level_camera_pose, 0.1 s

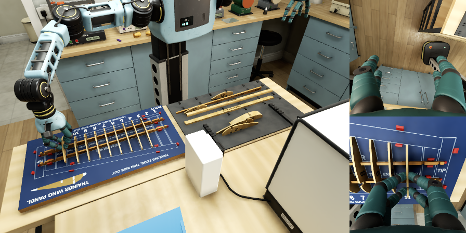R -410 560 516, 0 100 0, -93 0 -38, 0, tips 18 -8 131, 19 7 131, -19 7 131, -19 -8 131. L 597 371 1166, 0 100 0, -83 0 -55, 112, tips 19 66 131, 19 -66 131, -19 -66 131, -19 66 131. Base. Camera 1482, -2 66 75, 100 3 0
R397640379500600500407500462000t500500500i500500500m500500500r500500500 L649593542500600500417500445112t500500500i500500500m500500500r500500500 B500500500

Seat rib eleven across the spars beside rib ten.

R397642379500600500407500462000t500513493i500479488m500483491r500517491
